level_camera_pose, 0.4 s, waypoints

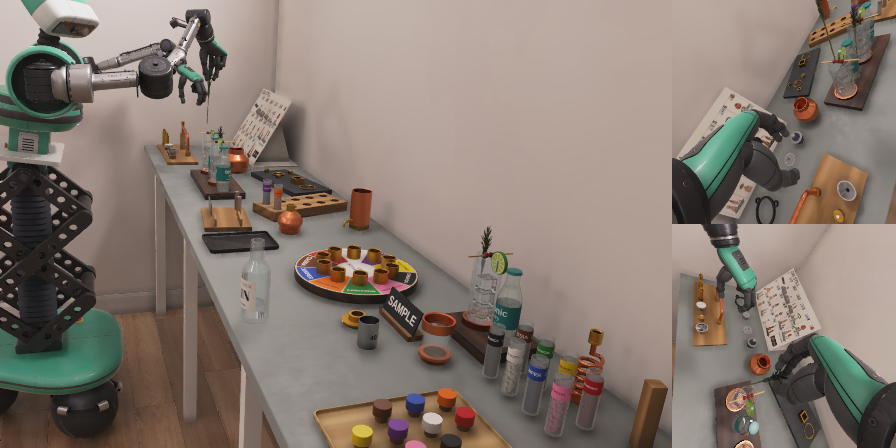R -423 208 2232, -1 100 1, 33 -1 94, 14, tips 16 32 124, 24 61 125, 6 61 125, -10 42 58, -22 42 52. L -535 325 2458, 0 100 -1, -97 1 26, 52, tips 15 -13 124, 24 -80 125, 6 -80 125, -10 -40 66, -21 -39 59. Base. Camera 568, 2 30 95, 100 -7 0
R394552808499600501533499594014t500500500i500500500m500500500r500500500l500500500 L366581865500600499403501526052t500500500i500500500m500500500r500500500l500500500 B500500500

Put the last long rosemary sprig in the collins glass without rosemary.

R396555808503600498532501595001t501506499i499497499m500498499r500499500l501499501 L366581865501600499403501526052l500499499
